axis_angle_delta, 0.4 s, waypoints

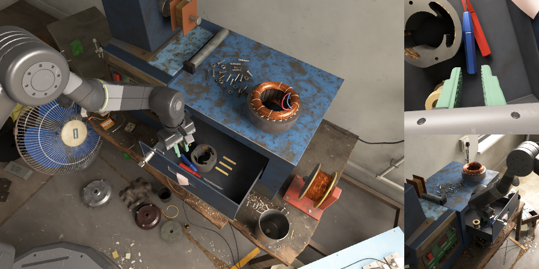R 422 -546 531, -16 -8 -98, -48 88 0, 24. Camera -27 -533 1340, 52 -10 -85, -18 -98 0

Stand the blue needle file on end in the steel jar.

position: 0.0 -0.1 -3.9
